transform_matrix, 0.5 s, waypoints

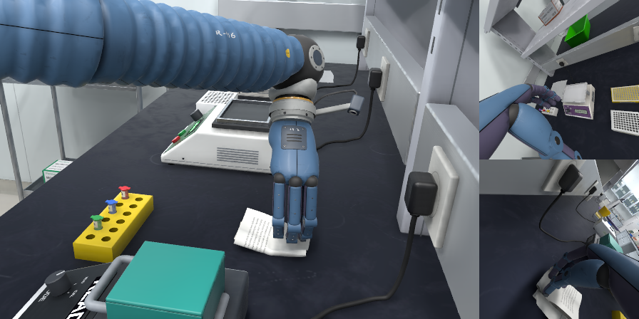R 625 -780 27, 2 2 -100, -62 -78 -3, 13, tips 16 27 144, 23 55 142, 6 55 142, -10 56 137. L 843 -83 374, 0 0 -100, -100 0 0, 116, tips 15 27 139, 23 -111 142, 6 -111 142, -10 -112 137. Camera 239 -1185 373, 52 75 -40, 83 -56 2
right matrix: 0.784 -0.620 0.024 0.625 -0.620 -0.784 0.025 -0.780 0.003 -0.034 -0.999 0.027; gripper: 0.013; thumb: 0.016 0.027 0.144; index: 0.023 0.055 0.142; middle: 0.006 0.055 0.142; ring: -0.010 0.056 0.137
left matrix: 0.003 -1.000 0.000 0.843 -1.000 -0.003 -0.001 -0.083 0.001 0.000 -1.000 0.374; gripper: 0.116; thumb: 0.015 0.027 0.139; index: 0.023 -0.111 0.142; middle: 0.006 -0.111 0.142; ring: -0.010 -0.112 0.137

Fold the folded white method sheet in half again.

right matrix: 0.764 -0.645 0.017 0.605 -0.645 -0.764 0.017 -0.766 0.003 -0.024 -1.000 0.061; gripper: 0.040; thumb: 0.015 0.013 0.144; index: 0.023 0.070 0.142; middle: 0.006 0.070 0.142; ring: -0.010 0.070 0.137
